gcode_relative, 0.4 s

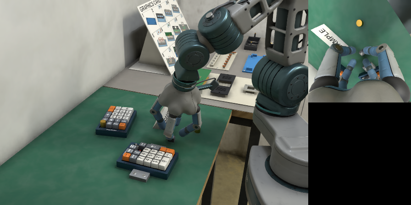R 355 -155 42, 11 -27 -96, 34 92 -22, 36, tips 0 -28 157, 28 0 157, 0 27 158, -28 0 157. Base. Camera 405 638 530, 0 -89 -46, -100 -1 1

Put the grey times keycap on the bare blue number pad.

G91 G1 X0.6 Y-0.3 Z1.1 A12.8 B5.7 C1.9 S33.6
M100 (index) -1.1 0.0 -0.2
M100 (middle) 0.0 -1.0 0.1
M100 (ring) 1.3 0.0 0.0
